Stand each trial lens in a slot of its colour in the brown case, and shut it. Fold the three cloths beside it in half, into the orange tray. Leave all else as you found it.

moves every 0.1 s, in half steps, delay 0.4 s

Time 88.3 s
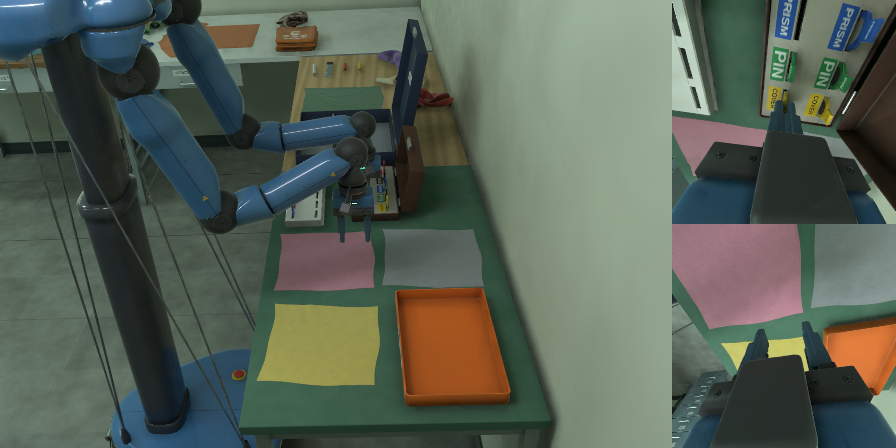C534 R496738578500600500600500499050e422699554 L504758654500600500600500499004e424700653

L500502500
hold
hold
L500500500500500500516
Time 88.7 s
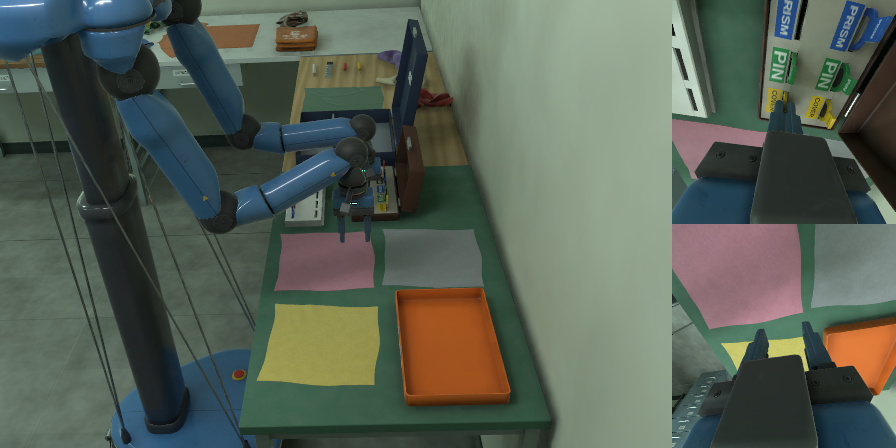C534 R496738578500600500600500499050e422699554 L504760654500600500600500499004e424700653

hold
hold
hold
hold
hold
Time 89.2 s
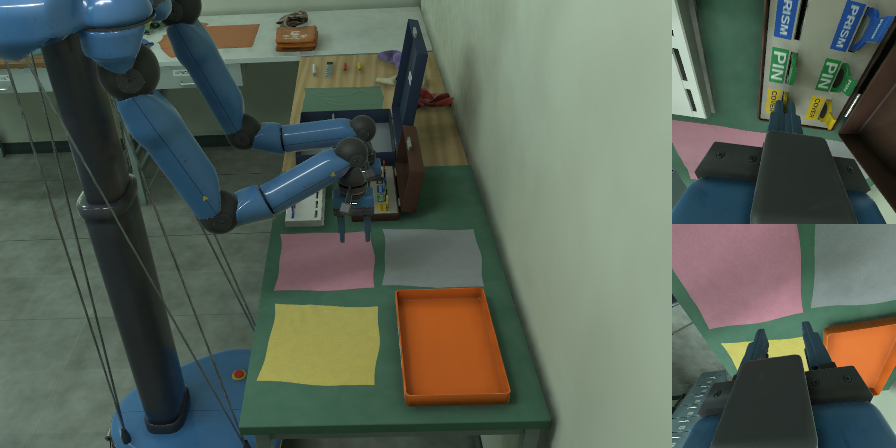C534 R496738578500600500600500499050e422699554 L504761654500600500600500499004e424700653

hold
hold
L498490499
L498480499
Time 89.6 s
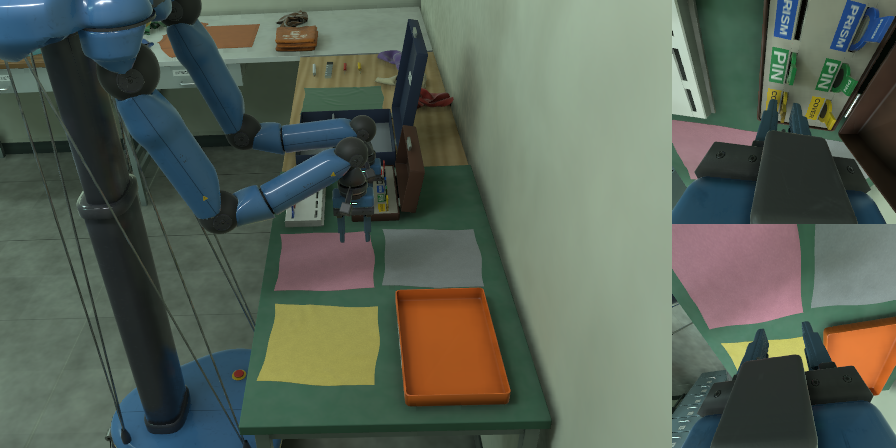C534 R496738578500600500600500499050e422699554 L504761654500600500600500499020e424700653

L500470500
L497462501
L485456503
L468458505
L447472509
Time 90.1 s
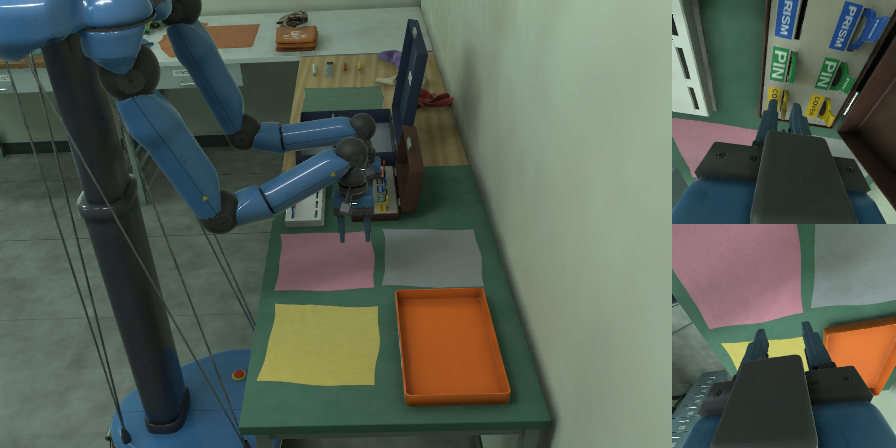C534 R496738578500600500600500499050e422699554 L504758654500600500600500499020e424700653

L429490513
L421498513
L422500512
L422500512
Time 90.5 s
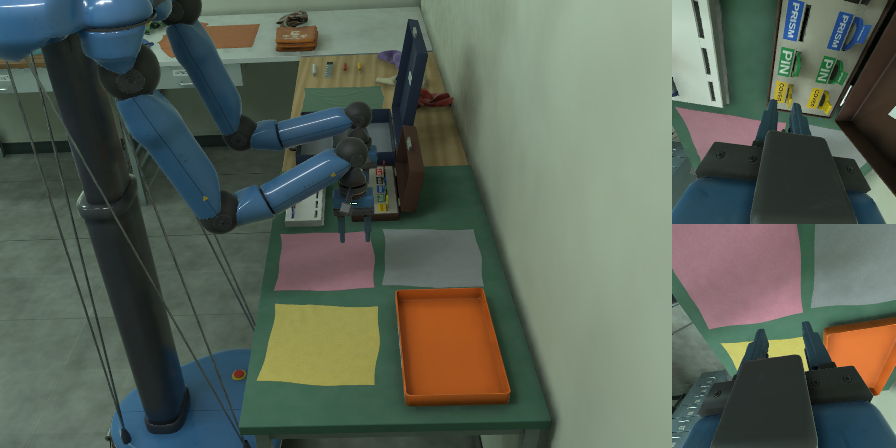C534 R497738578500600501600500499050e422699554 L501749655501600500600499499020e421701653

L422500512
L424502513
L424502513
L421502513
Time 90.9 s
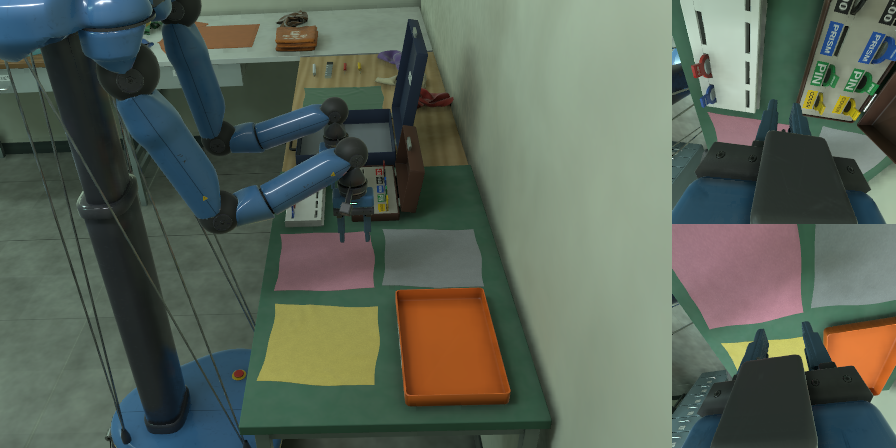C534 R496738578500600501600500499050e422699554 L484748657501600500600499499020e405704653

L424506513
L442522509
L462538506
L480544503
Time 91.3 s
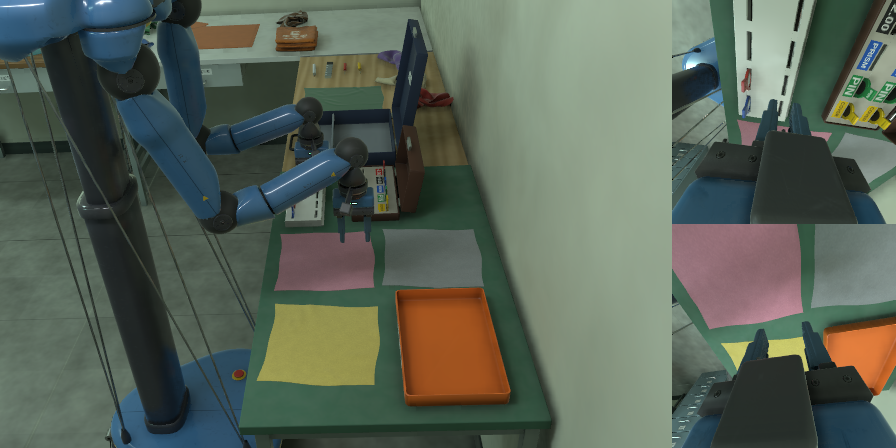C534 R496738578500600501600500499050e422699554 L467748660501600500600499499020e389704652

L495542502
L500532500
L500520500
L500510500
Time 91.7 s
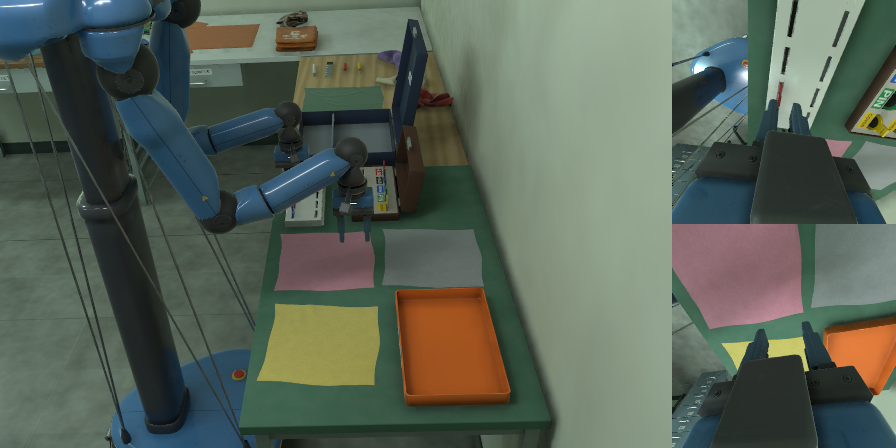C534 R496738578500600501600500499050e422699554 L454753662500600500600500499020e375702650

hold
hold
hold
L500500500500500500497
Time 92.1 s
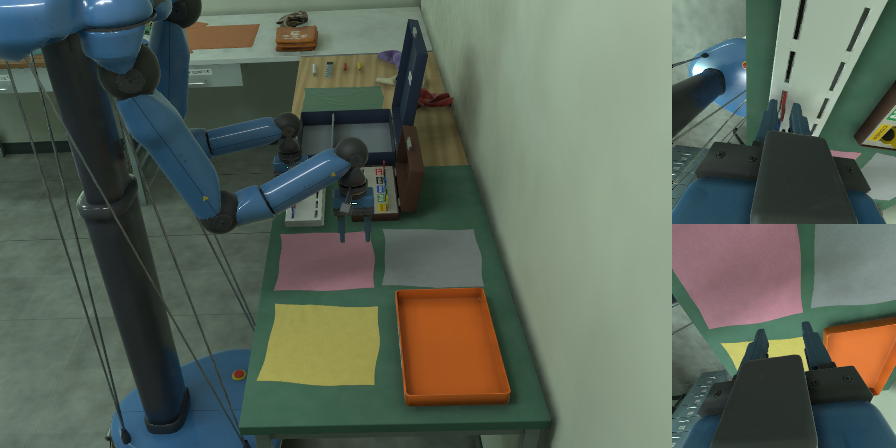C534 R497738578500600500600500499050e422699554 L453760662500600500600500499020e374702650

hold
hold
L498498499500500500497
hold
L500500500500500500497
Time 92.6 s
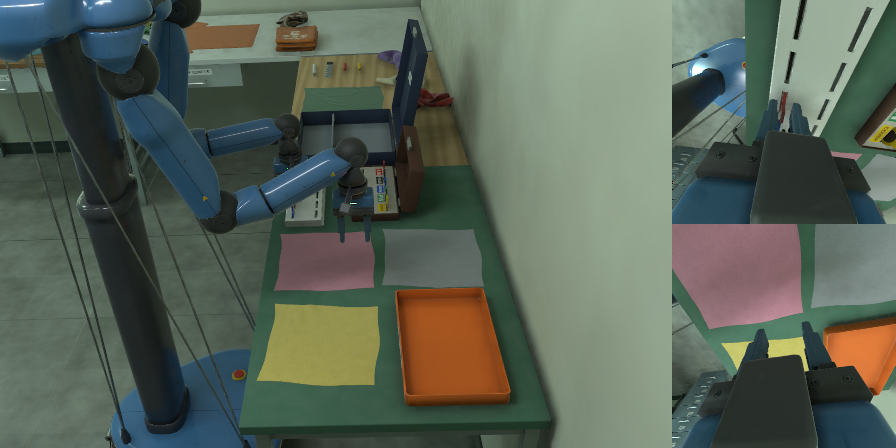C534 R496738578500600500600500499050e422699554 L453761662500600500600500499020e374702650

hold
L500500500500500500497
hold
L500500500500500500497
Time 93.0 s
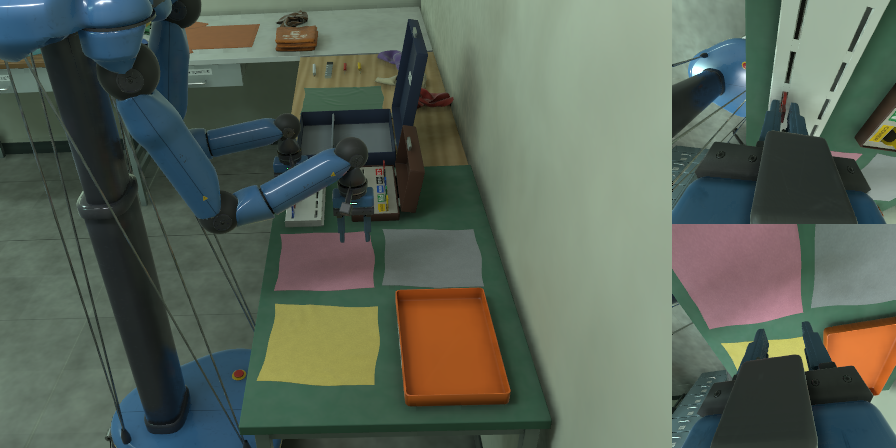C534 R496738578500600500600500499050e422699554 L453760662500600500600500499014e374702650

hold
hold
hold
hold
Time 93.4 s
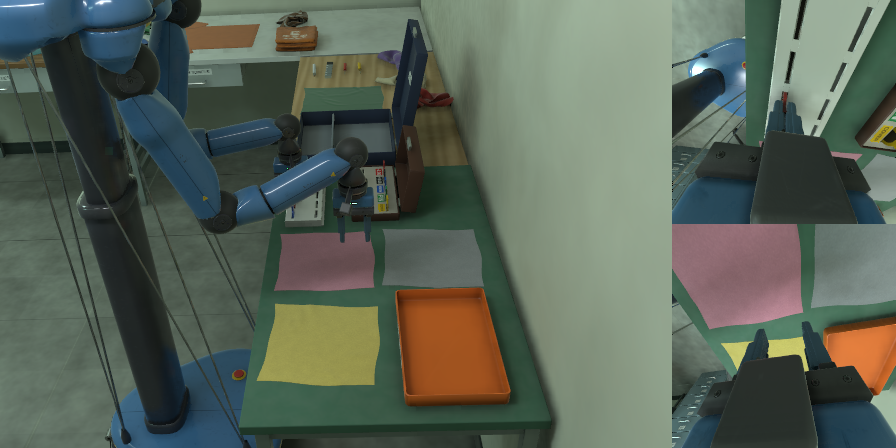C534 R496738578500600500600500499050e422699554 L453761662500600500600500499006e374702650

L500490500500500500506
L500482500
L500472500
L502464501
L505456503
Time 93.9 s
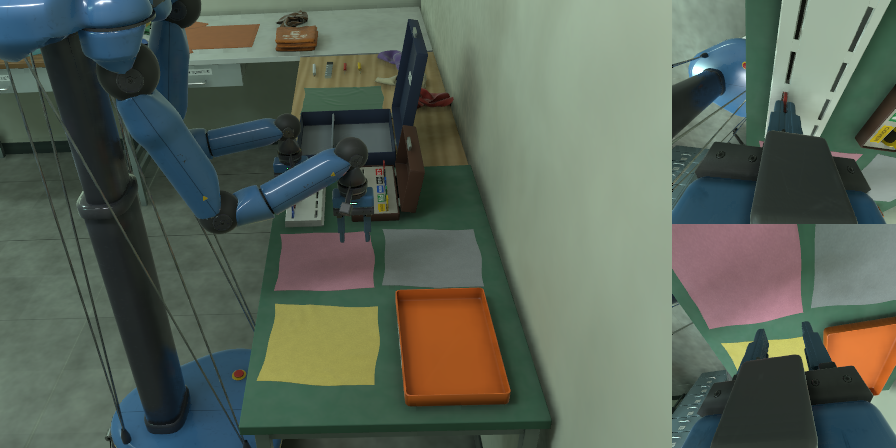C534 R496738578500600500600500499050e422699554 L453760662500600500600500499004e374702650

L513452510
L529460525
L547476540
L556490547
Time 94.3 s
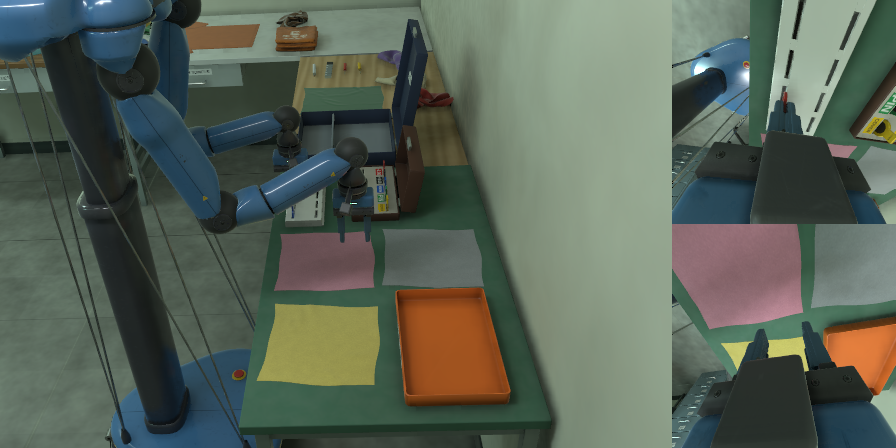C534 R496738578500600500600500499050e422699554 L453753662500600500600500499004e374702650

L558498548
L558498548
L558498548
L556498547
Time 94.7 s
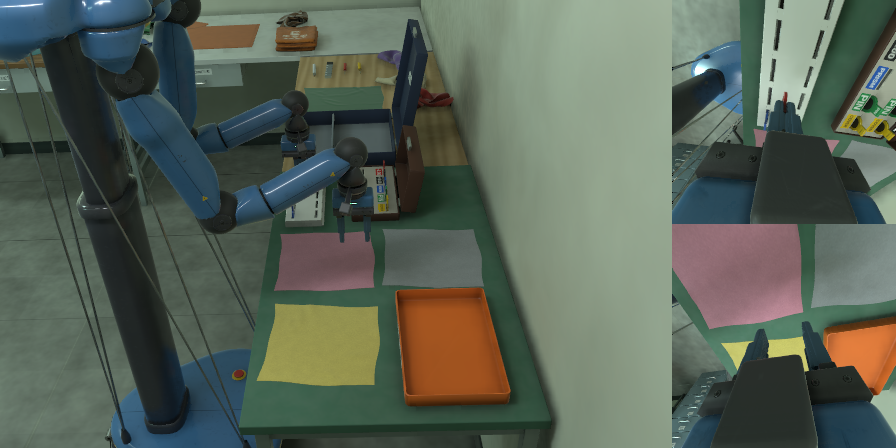C534 R496738578500600501600500499050e422699554 L461746669500600500600500499004e383703650

L558498548
L558500548
L558500548
L558498548
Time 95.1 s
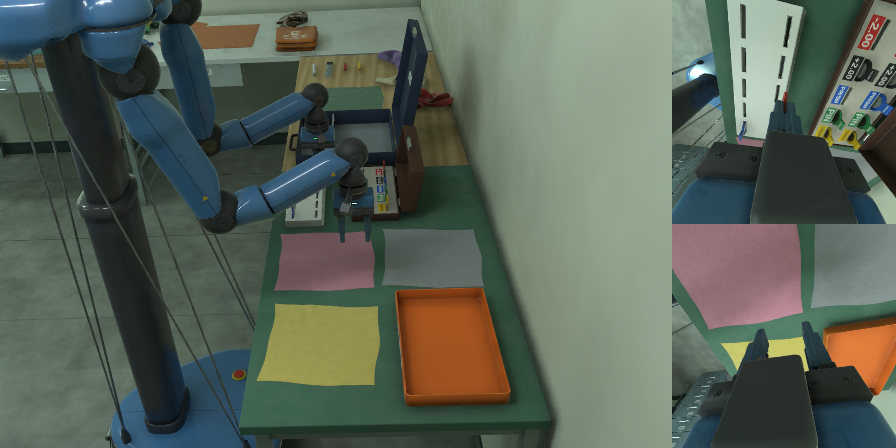C534 R496738578500600501600500499050e422699554 L474746680500600500600500499004e398704654

L558498548
L556498547
L554498546
L549502543
